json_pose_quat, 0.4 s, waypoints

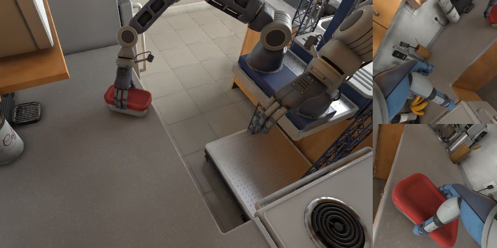R 808 -173 60, -3 6 -100, 61 79 3, 81, tips 14 -13 102, 18 95 101, 3 93 103, -11 93 101. L 574 279 332, 0 0 -100, -100 0 0, 81, tips 13 10 103, 18 -89 104, 3 -89 105, -11 -90 102. Camera 940 504 743, -32 -54 -78, -90 44 6
{"right": {"position": [0.808, -0.173, 0.060], "rotation": [0.024, -0.321, -0.946, -0.022], "gripper": 0.081, "thumb": [0.014, -0.013, 0.102], "index": [0.018, 0.095, 0.101], "middle": [0.003, 0.093, 0.103], "ring": [-0.011, 0.093, 0.101]}, "left": {"position": [0.574, 0.279, 0.332], "rotation": [0.001, 0.707, -0.707, -0.001], "gripper": 0.081, "thumb": [0.013, 0.010, 0.103], "index": [0.018, -0.089, 0.104], "middle": [0.003, -0.089, 0.105], "ring": [-0.011, -0.090, 0.102]}}

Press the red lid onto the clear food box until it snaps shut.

{"right": {"position": [0.809, -0.174, 0.057], "gripper": 0.080, "thumb": [0.014, -0.014, 0.101], "index": [0.018, 0.096, 0.100], "middle": [0.003, 0.094, 0.102], "ring": [-0.011, 0.094, 0.100]}, "left": {"rotation": [0.000, 0.707, -0.707, 0.000]}}
